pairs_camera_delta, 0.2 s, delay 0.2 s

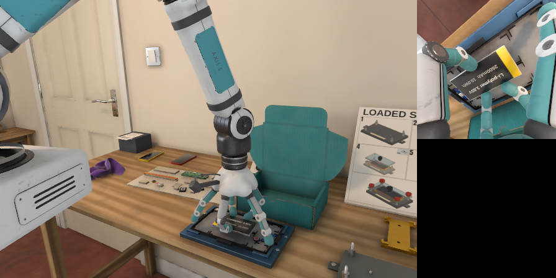R 66 205 726, 4 96 27, 53 -25 81, 49, tips 0 -34 134, 98 -32 140, 18 25 133, -18 25 133, -98 -32 140. Base. Camera 442, -4 -96 -27

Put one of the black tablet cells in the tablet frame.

position x=-6 y=+14 z=+9 rotation rx=+0.0 ry=+0.5 rz=+0.2 grip=-15 thumb thumb_x=+0 thumb_y=+5 thumb_z=-2 index index_x=+0 index_y=+0 index_z=+0 middle middle_x=+0 middle_y=-3 middle_z=-1 ring ring_x=+0 ring_y=-3 ring_z=-1 little little_x=+0 little_y=+0 little_z=+0 | base forward=+0 left=+0 turn_left=+0.0
